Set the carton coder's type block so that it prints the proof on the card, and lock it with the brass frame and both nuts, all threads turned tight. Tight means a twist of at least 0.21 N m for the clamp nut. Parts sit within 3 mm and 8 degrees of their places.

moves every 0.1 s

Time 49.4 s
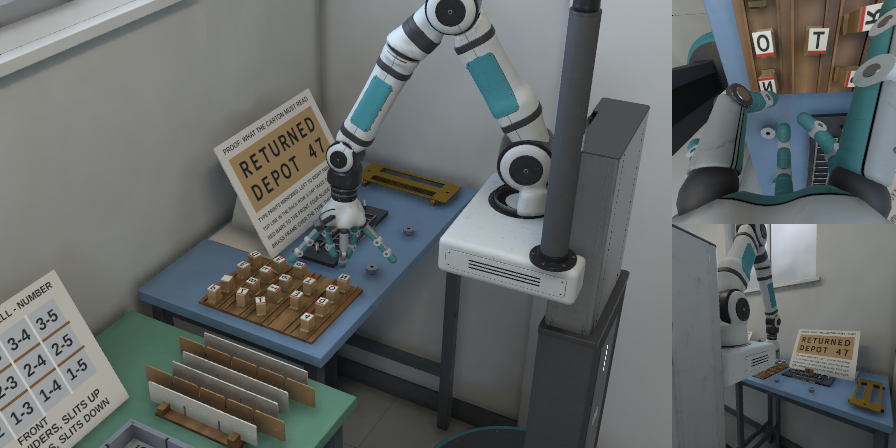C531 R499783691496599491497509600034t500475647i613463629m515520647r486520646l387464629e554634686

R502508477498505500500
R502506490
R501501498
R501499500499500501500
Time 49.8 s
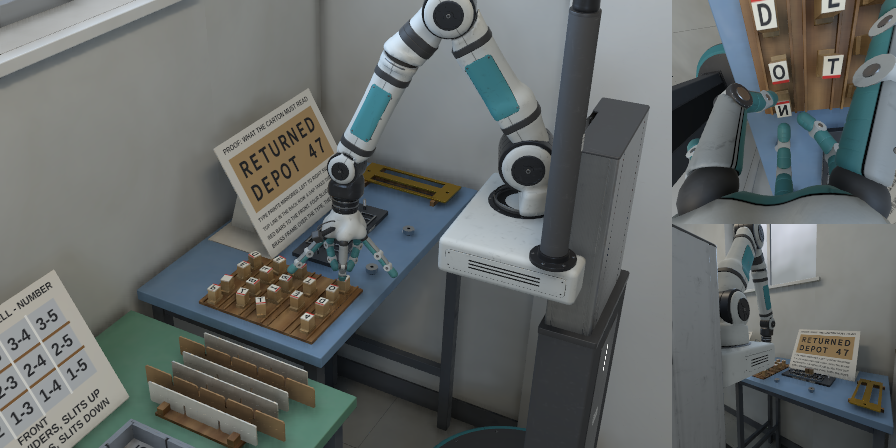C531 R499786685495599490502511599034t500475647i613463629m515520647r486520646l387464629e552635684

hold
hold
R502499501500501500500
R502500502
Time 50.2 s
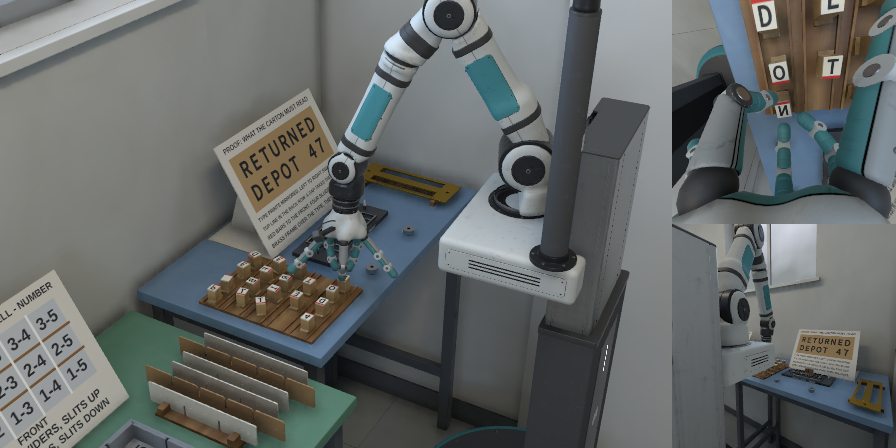C531 R499786685495599489502511599034t500475647i613463629m515520647r486520646l387464629e552635684

R502505502
R501509501
R501510500
R501509500
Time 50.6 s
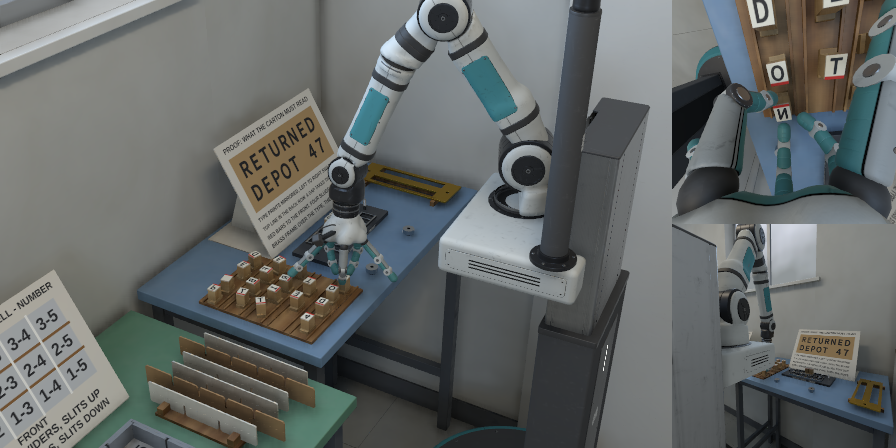C531 R499789685495599489503511599034t500475647i613463629m515520647r486520646l387464629e549637684

R501505501
R502503501t500502500m499499500r501499500
Rt500505500m497496500r503496500
Rt500505500
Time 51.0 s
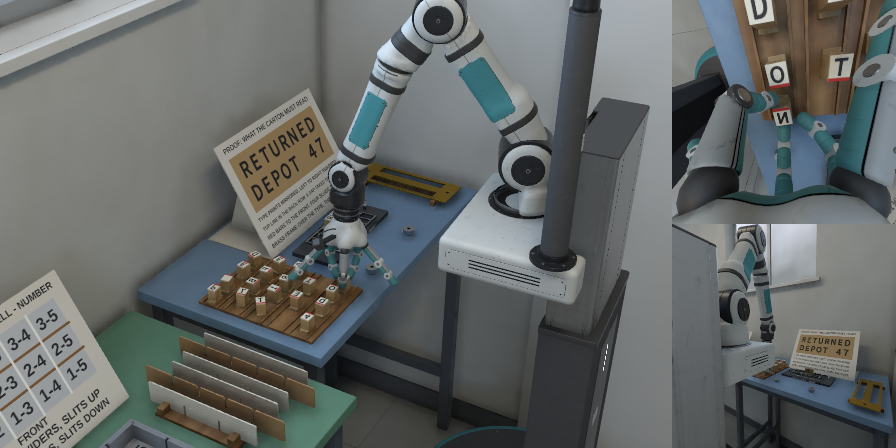C531 R499791685495599489503511599033t500476647i613463629m515520647r486520646l387464629e547638685

Rt500505500m497496500r503496500
R501499500t500505500m497496500r503496500
Rt500501500m497496500r500499500
Rm497496500
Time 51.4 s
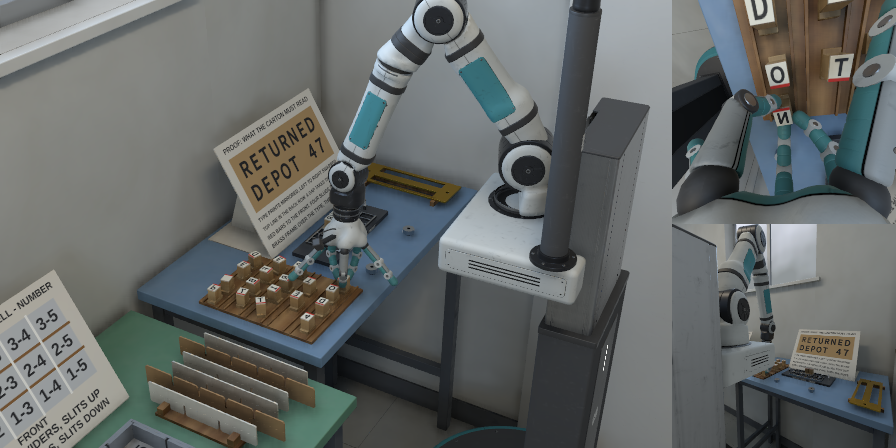C531 R499791685495599489503511599023t500481647i613463629m511515647r488517647l387464629e547638685

Rr500500499
Rt500506497m498498498r503496498l501500501
Rt500508496i497501503m498498497r505494497l505501505
Rt500507497i494502505l506502505
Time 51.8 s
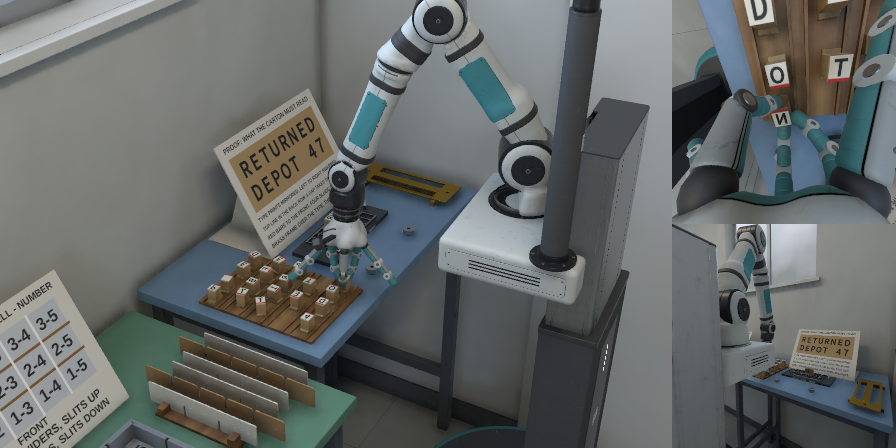C531 R499791685495599489503511599020t500482646i612464630m510513646r488517647l388464630e547638685

Ri493502506l506502505
Ri494502505m498498499l506502505
Ri494502505r504493497l506502505
Ri495502504l506502505
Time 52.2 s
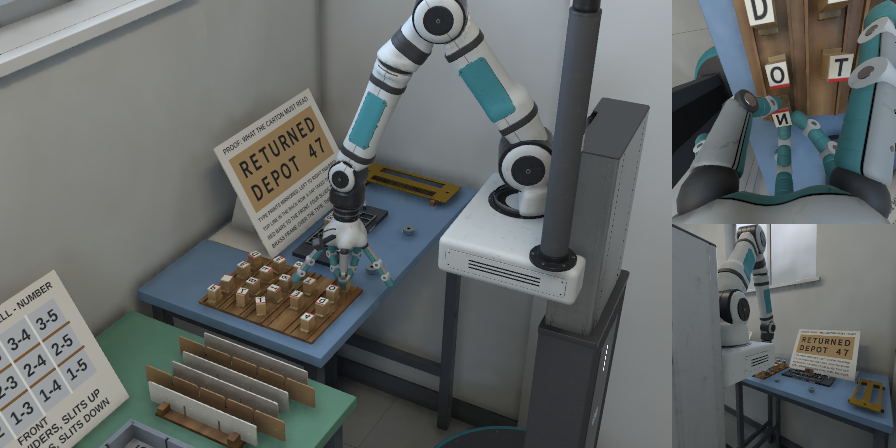C531 R499791685495599489503511599020t500482646i605466636m510513646r489517647l395466636e547638685

Rm497498499
R501498500i499500501l502500501
R501489500i499500501r504493496l500500499
R501479501t500506497r504492496
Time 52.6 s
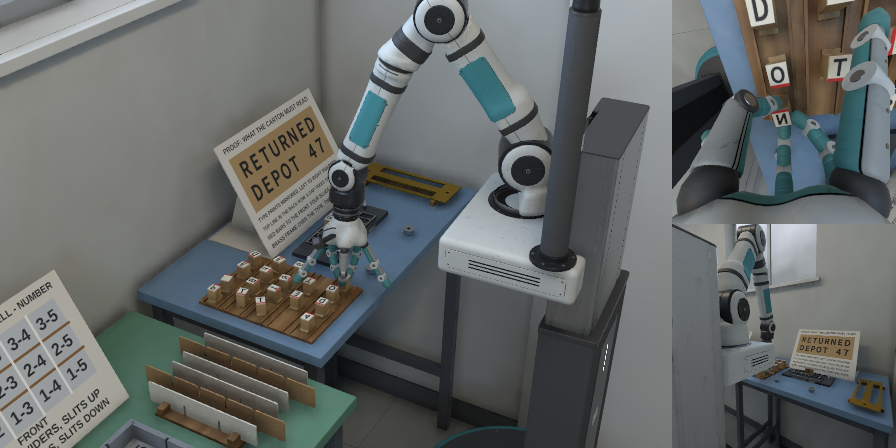C531 R499791685495599489503511599020t500482646i602467639m510513646r488516647l400467640e549637684

R501471503500496500500l498499498
R501470507500491500500l497499498
R498478518500484500500r505492496
R495488529500477500500t500507497m497498498
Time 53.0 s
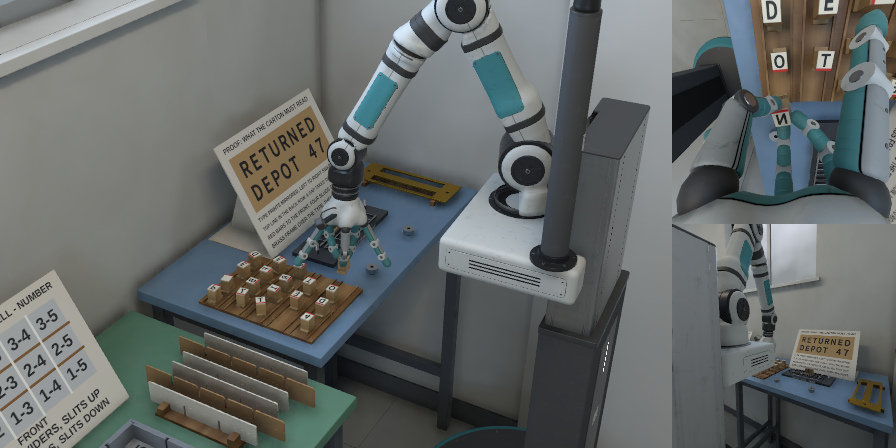C531 R499778689496599489489511599020t500482646i601467639m509513646r488516647l402468641e558632685

R493495538500472500500l498500498
R493498543500469500500i499501501r505492495
R493499544500468499500
R493499544501468500500
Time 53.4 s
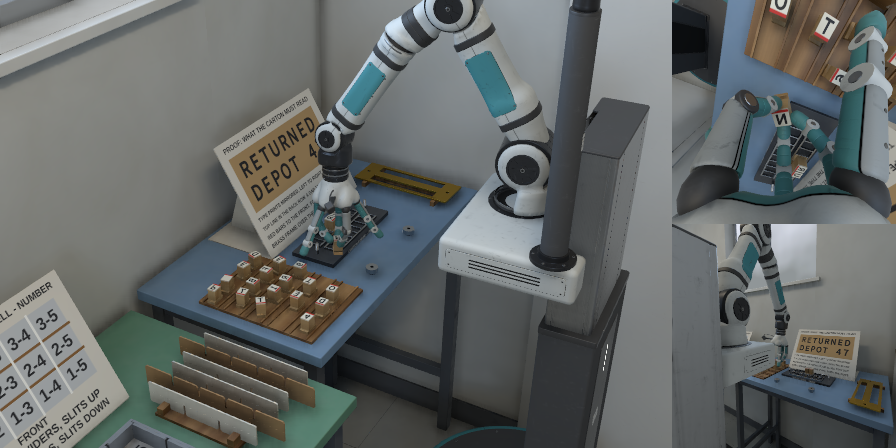C531 R495777706502599487447512584019t500483647i600468640m509513646r488516647l404469643e554635692

R493500544501468500500
R494500544500468500500
R493499543500468500500
R493499543501468500500
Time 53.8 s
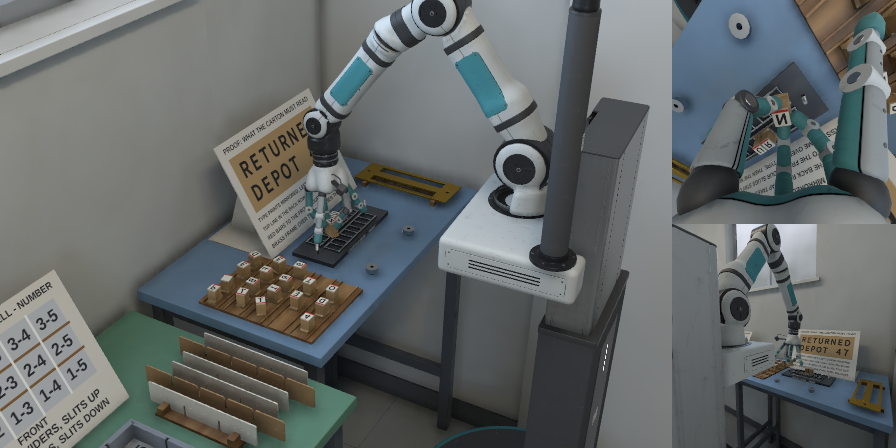C531 R492777723507599489417512555019t500483647i600468640m509513646r488516647l405469643e549640701

R494500539501470500500m497499499r506491495
R495501534501474500500
R496504528501482501500
R498506520500489501500
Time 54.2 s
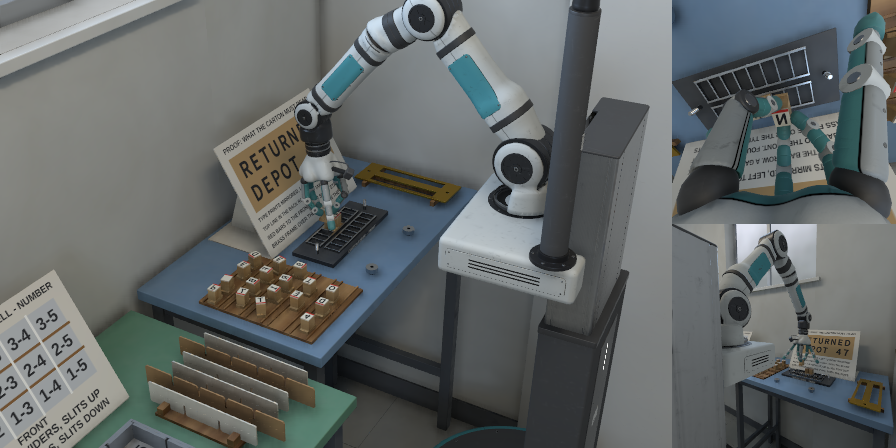C531 R489778739510599493402511516020t500483647i600468640m509513646r488516647l405469643e545645707

R499504511500495500500
hold
hold
hold
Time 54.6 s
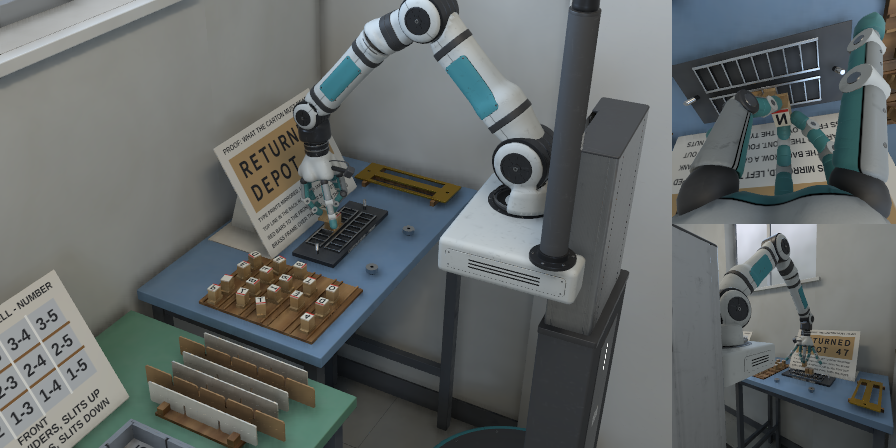C531 R489780743511599494401511509020t500483647i600468640m509513646r488516647l405469643e544646709

R501503498503500501500
R501508497505500502500
R502512497504500502500
R502514499
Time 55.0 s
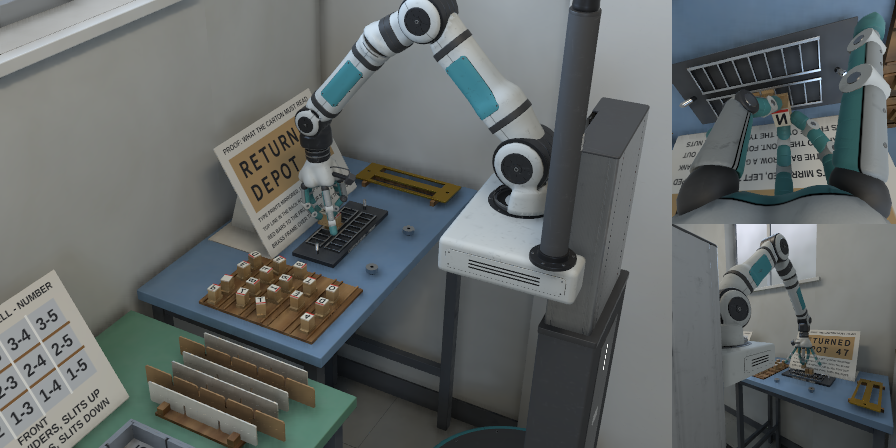C531 R489783742509600499401509510020t500483647i600468640m509513646r488516647l405469643e544647708

R501513501
R501510501
R502507500
R502506500
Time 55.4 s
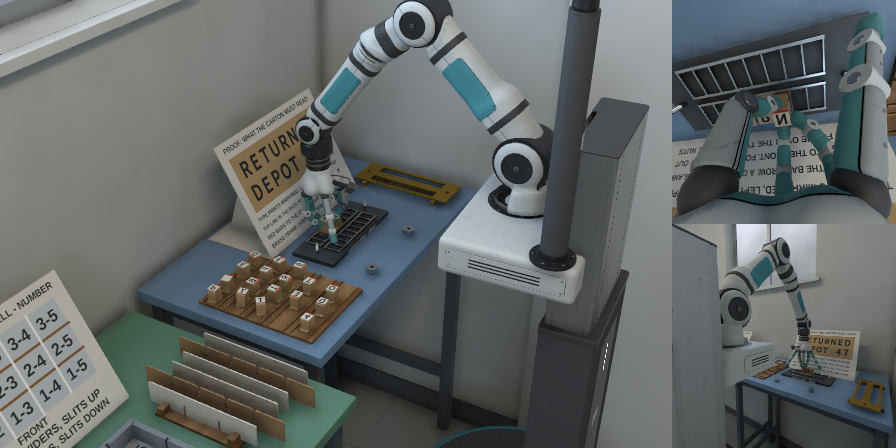C531 R489788743509600499401509510020t500483647i600468640m509513646r488516647l405469643e541649709

R501505500
R501503500t499507497m498499499
R501501500
hold
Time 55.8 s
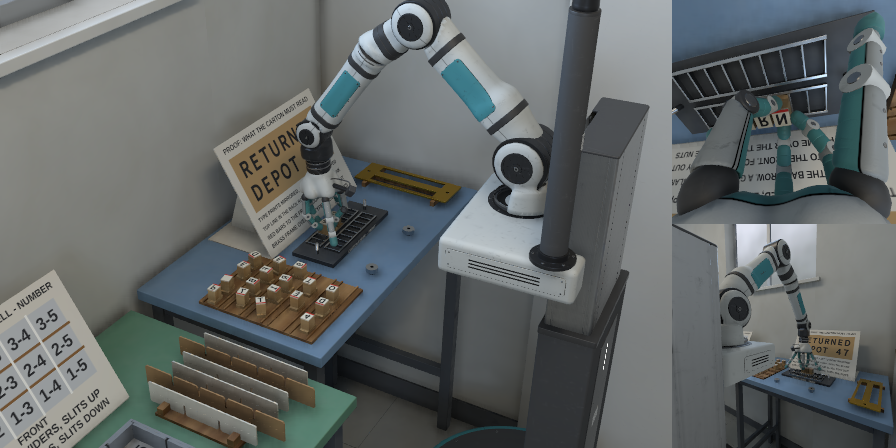C531 R489790742509600499401509510020t500483647i600468640m509513646r488516647l405469643e541650709

hold
Rt499505497m498499499r505493496l496499498
Rt500502499m499500500r502498499l499499499
Rt500499500m500501500r499500500l501500500
Rr499500500l501500501
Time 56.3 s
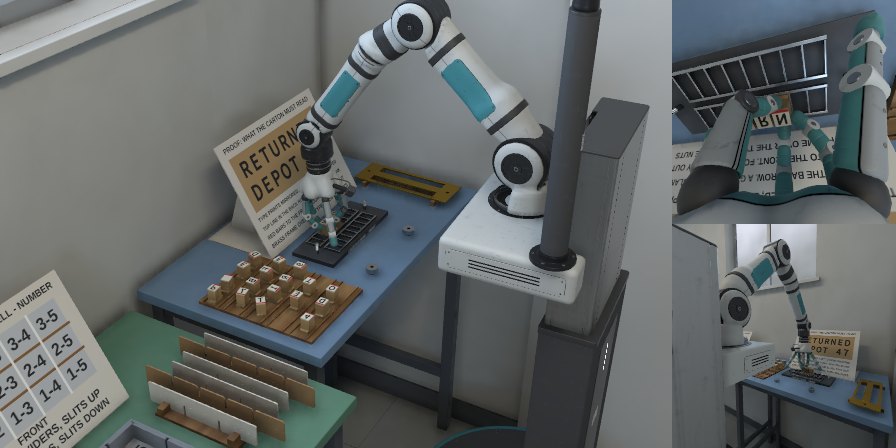C531 R489790742509600499401509510021t500482647i600468640m509513646r488517647l404469642e541650709

Rt500499500m501501500r499500500l503501502
Rt500499500m501501500r500501500
Rt500496500i502499498m503503500r499502499l498499499
Rt500494499i506498496m504505500r497504499l491497494
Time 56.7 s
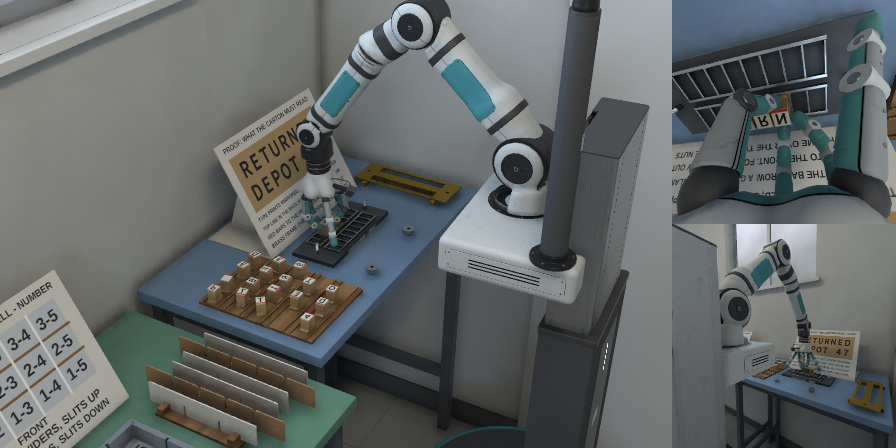C531 R489790742509600499401509510025t500480647i600468640m511515646r487518647l406470644e541650709

Ri508497493m504505500r498503499l488496491
Ri508497494l492497494
Rt500499500r501500500l491497492
Ri510497491r500499500l491497492
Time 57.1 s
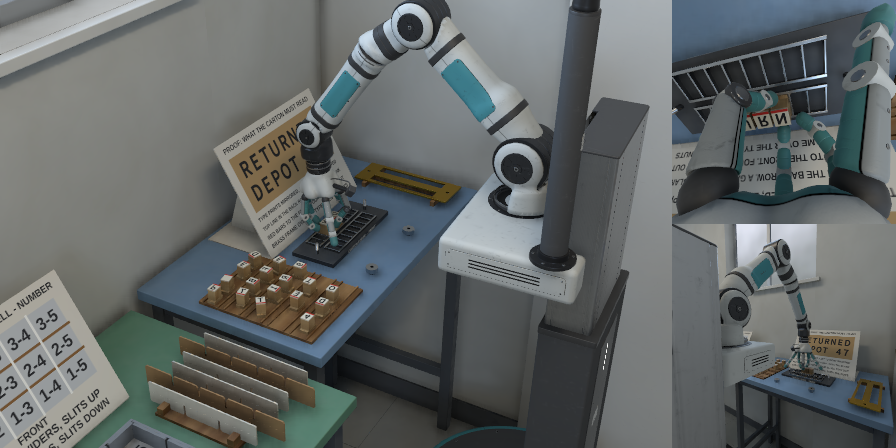C531 R489790742509600499401509510034t500475646i604466637m514519646r485521646l398467638e541650709

R501498500i507498494l493498494
R501489500i506498494
R499481496i504499496l496499497
R490482483500498501500i503499497
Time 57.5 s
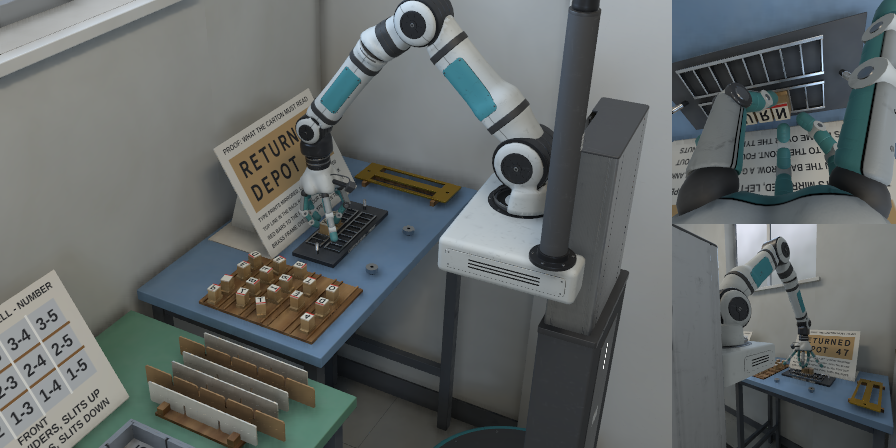C531 R488786742508600499401509510034t500475646i610465632m514520646r485520646l394466635e542648708

R481488468500497501500t500501500i503499497r501499500l493498494
R475494459500496501500m500499500l495498495
R472497456500496502500t500504498i500500499m498497498r503497498l498499498
R472499454500496502500t500499500i502499497m500501500r500501500l498499498
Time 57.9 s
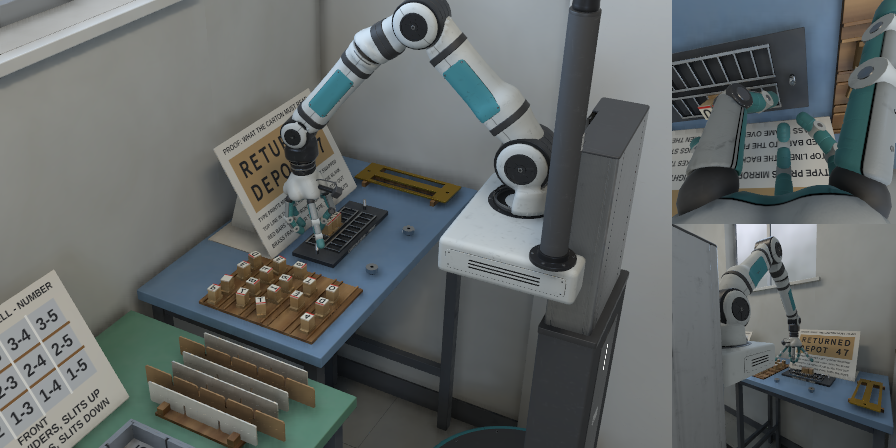C531 R478783726507600500400507505031t500476646i610465632m514519646r486519646l390464632e540647699

R472499454500497502500t500502499i502499498m499499499r502499499l498500498
R473499455499497502500t500504499i501500499m498497499r503497499l501500501
R473499455499496502500t500506498i497501502r503496498l506502505
R473499455499496502500i495502504m498497499l507502506
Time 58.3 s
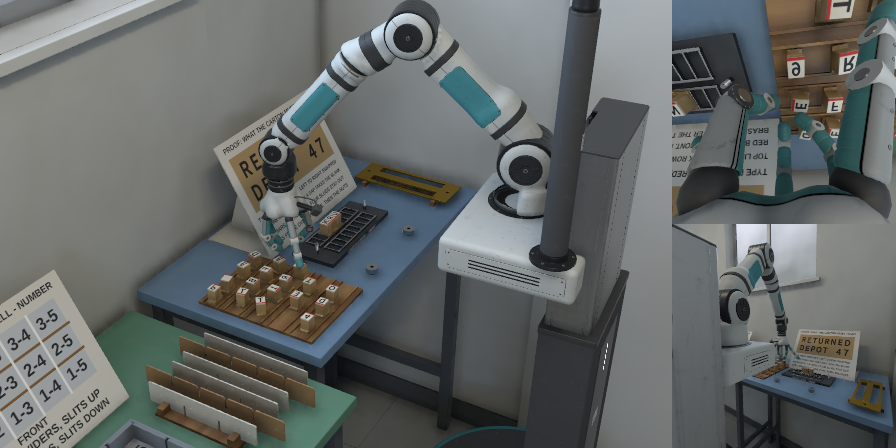C531 R465783705505600500400505499024t500480644i606466635m512517645r489516645l392465633e534649690

R472499455500496502500t500496502i506498494m502503502r498502502l496499496
R472499455500496502500t500495503i507497494
R472499455499496502500i508497493m502503502r497503502
R474501457499497502500i504498496
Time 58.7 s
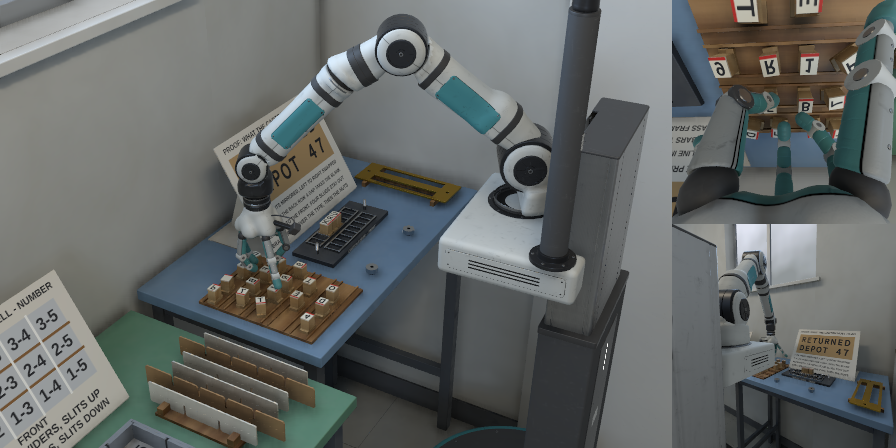C531 R454783688503600501400503494029t500477646i607465635m514519646r487518646l392465633e529654681

R476504461499497502500i504499497l498499498
R482507470499498502500
R489508480
R495505490500499501500i504499496l496499496
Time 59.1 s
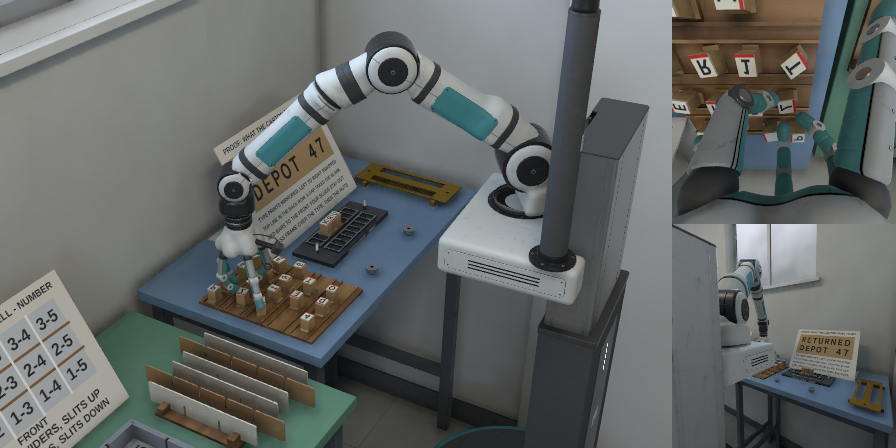C531 R444786672501600500400501491031t500476647i609465633m514519647r486519646l392465634e524660675

hold
Ri504499496
Ri504499496l494498494
Ri504499496
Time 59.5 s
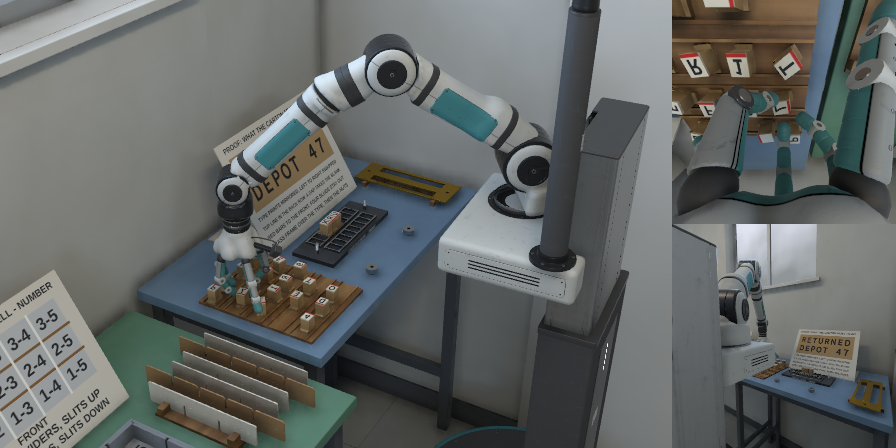C531 R443786671500600500401500490031t500476647i609465633m514519647r486519646l391465633e523660674

Rl496499496
R501501501500501500500l496499496
R501505501500502500500
R501508500499502500500l496498496
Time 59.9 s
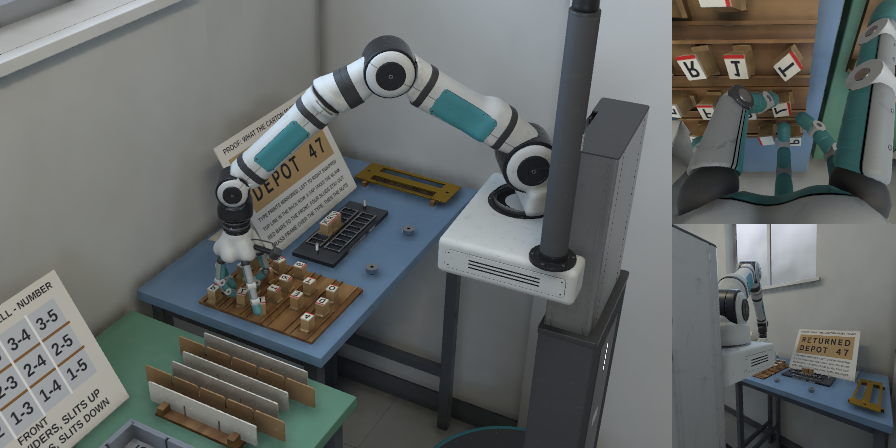C531 R443788671501600500400501492031t500476647i608465633m514519647r486519646l390465632e523661674

R501508500
R501507501
R501505501l497499497
R501502500
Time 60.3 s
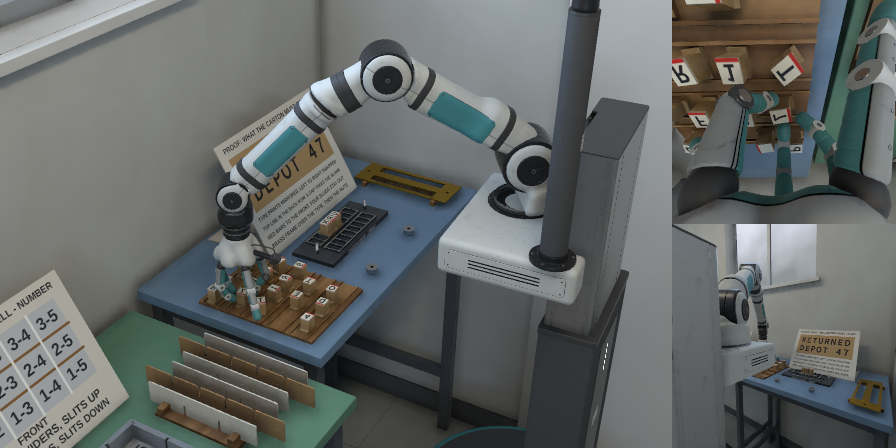C531 R443791671500600499400500492031t500476647i608465633m514519647r486519646l389464631e521663674

hold
Rt500502500i504498496m499499500r501499500l499500499
Rt500506500m497496500r503496500
hold
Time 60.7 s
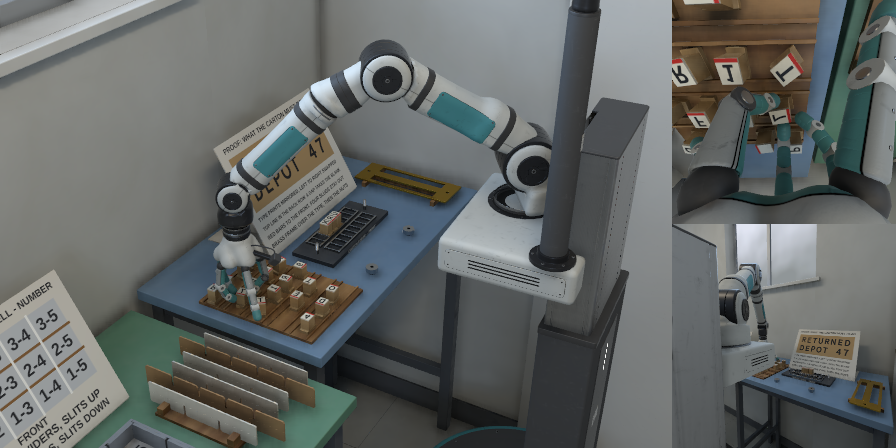C531 R443791671500600499400500492028t500478647i609465633m513518647r487518647l389464631e521663674

Rt500506500i504499496m497496500r503496500
Rt500506500m497496500r503496500
Rt500502500m497496500r502498500
Rt500500499m497496500r500500499
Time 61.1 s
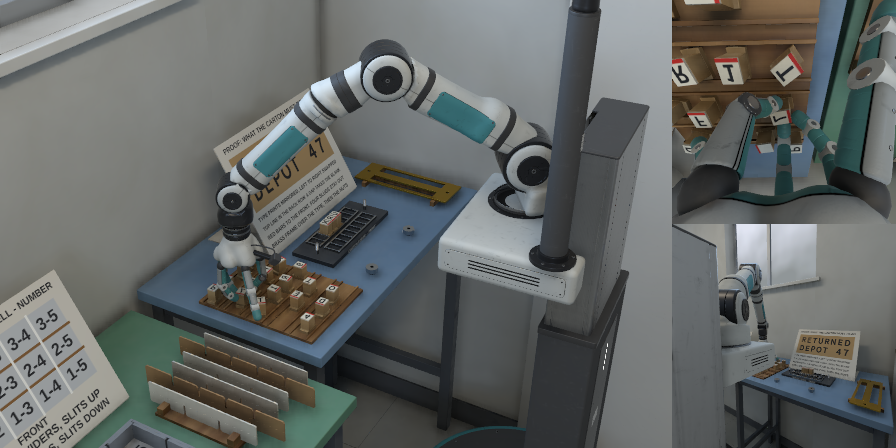C531 R443791671500600499400500492019t500483648i609465633m510514647r489515648l390464632e521663674

Rt500504498m499499499r502497499
Rt500509496i502499498m498497497r504495497l499500499
Ri499500501r504494497l502501502
Ri497501503m498497498l504501503
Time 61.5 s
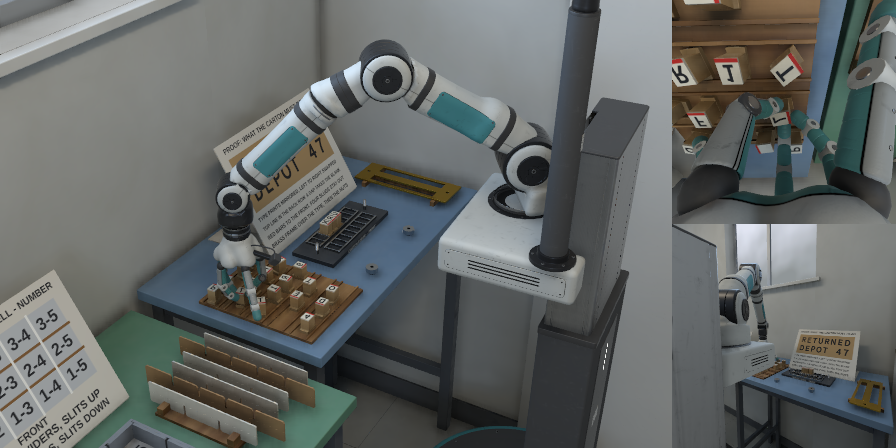C531 R443791671500600499400500492017t500485647i608465634m510512646r489516647l392465634e521663674

Ri496501503m497498498r504493496l504501504
Ri496501503l504501503
Ri497501502r504492496l505502503
Ri495502503l503501502
Ri495502504m497498499
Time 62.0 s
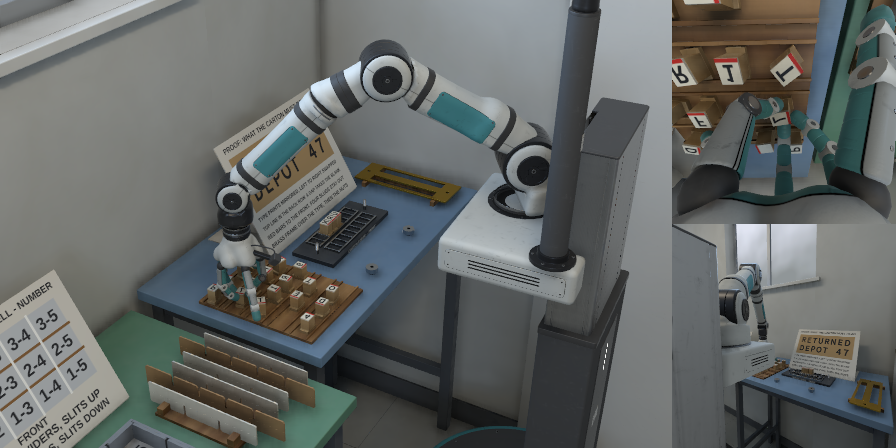C531 R443791671500600499400500492017t500485647i602467638m509512646r489515647l401468640e521663674

R501497501i494502504l498499498
R501488501r505492496
R502477501500499501500t500507497i499500501l497499498
R505469504500495501500i498500501m496498498l497499498
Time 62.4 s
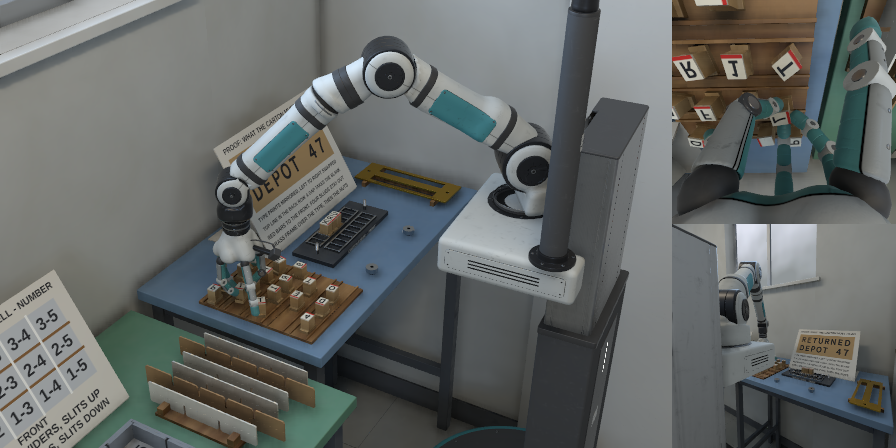C531 R443787671500600499400500492017t500485647i597468641m509512646r489515647l402468642e523660674

R509467509500491500500
R516478516500487499500t500507496i500500499r505491495l499500499
R522490522500483500500i499501500
R525497525500481500500t500508496i497501501r506491495
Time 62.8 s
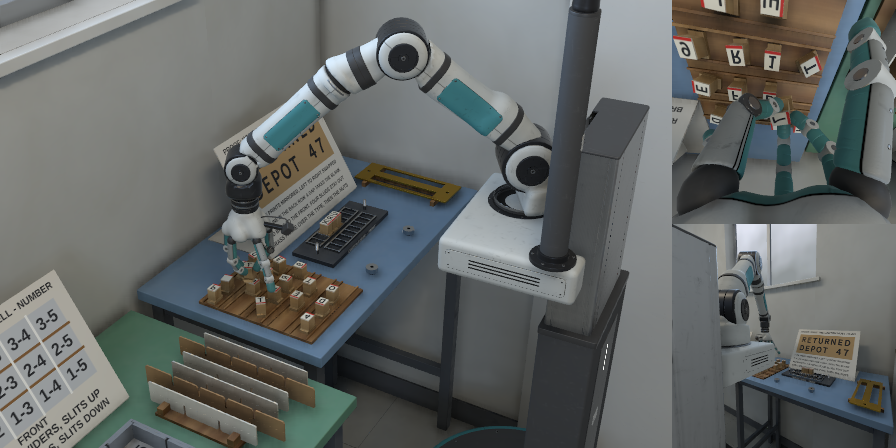C531 R449778677500600499404500473017t500485647i596469642m509512646r489515647l403468642e530652677

R525499526500481500500i495502503
R525500526500481500500i494502503
R525499526501481500500
R525498525501482500500
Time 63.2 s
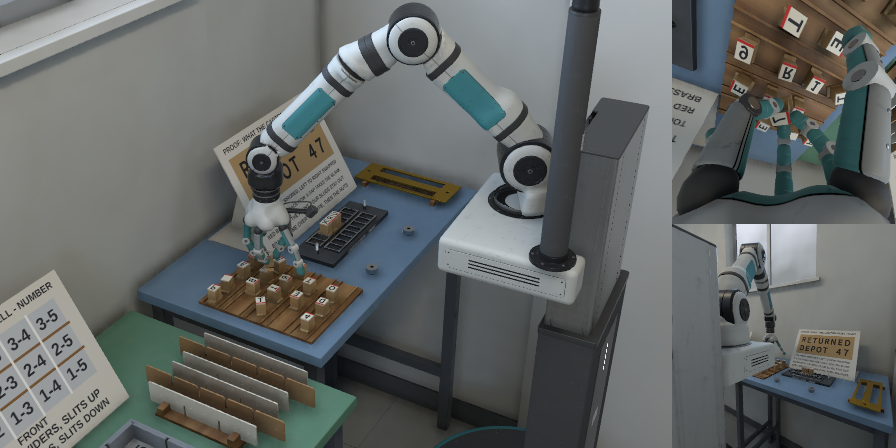C531 R458778687500600499414499449017t500485647i591471644m509512646r489515647l404469643e535647682

R526499525500482500500
R526499526500481500500
R525499526500481500500
R525499525500481500500
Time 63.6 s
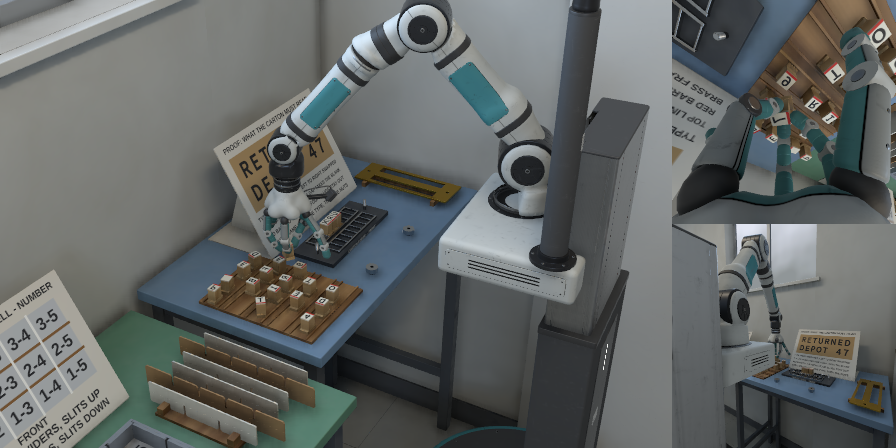C531 R470777700499600499434499425017t500485647i589471645m509512646r489515647l404469643e541642687

R525499525501482500500
R525499525501482500500
R525499526500481499500
R525499526500481499500
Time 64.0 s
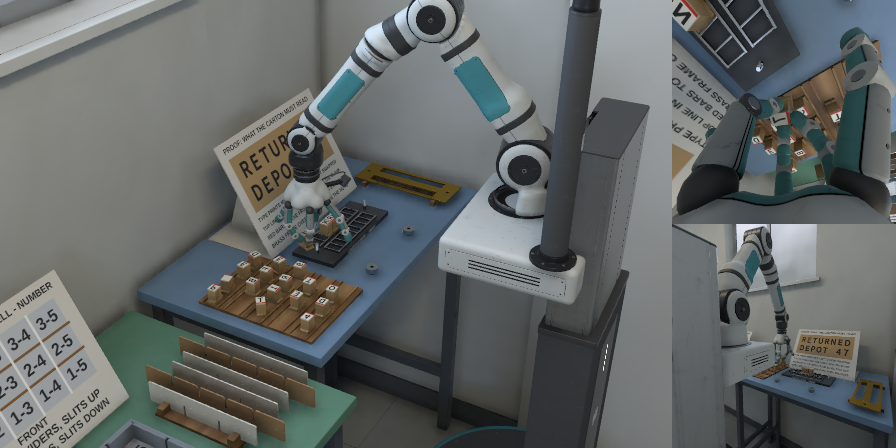C531 R480778711500600499458499409017t500485647i589471645m509512646r489515647l404469643e546639692

R525499526500481500500
R526500525501481500500
R525501525501482500500
R521504521500486500500
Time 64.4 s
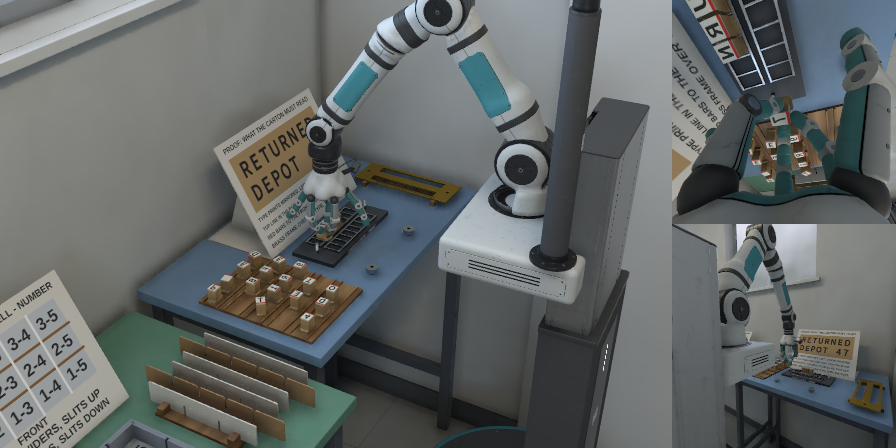C531 R490778720500600500482500402017t500485647i589471645m509512646r489515647l404469643e551637696

R517506517500491500500t499507496m497499499r507490494
R510504509
R504501503500499500500
hold
